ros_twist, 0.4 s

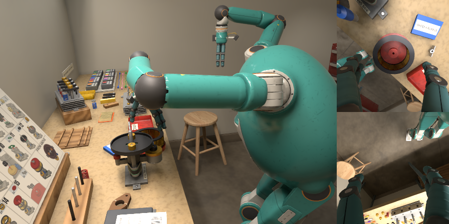R 248 -401 1081, 0 0 -100, 0 100 0, 126, tips 0 -75 146, 12 74 147, -12 74 147. L 480 140 960, -1 0 -100, 93 -36 -1, 126, tips 0 75 145, 12 -75 146, -12 -74 147. Base. Camera 125 1020 1374, 27 -89 -37, -96 -26 -6

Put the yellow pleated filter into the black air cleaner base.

right_twist: {linear: {x: 0.000, y: 0.000, z: 0.000}, angular: {x: 0.00, y: 0.00, z: 0.00}}
right_gripper: {position: 0.126}
right_thumb: {thumb_x: 0.000, thumb_y: 0.000, thumb_z: 0.000}
right_index: {index_x: 0.000, index_y: 0.000, index_z: 0.000}
right_middle: {middle_x: 0.000, middle_y: 0.000, middle_z: 0.000}
left_twist: {linear: {x: 0.000, y: -0.002, z: -0.017}, angular: {x: 0.00, y: 0.00, z: 0.00}}
left_gripper: {position: 0.126}
left_thumb: {thumb_x: 0.000, thumb_y: 0.000, thumb_z: 0.000}
left_index: {index_x: 0.000, index_y: 0.000, index_z: 0.000}
left_middle: {middle_x: 0.000, middle_y: 0.000, middle_z: 0.000}
cmd_vel: {linear: {x: 0.000, y: 0.000}, angular: {z: 0.000}}
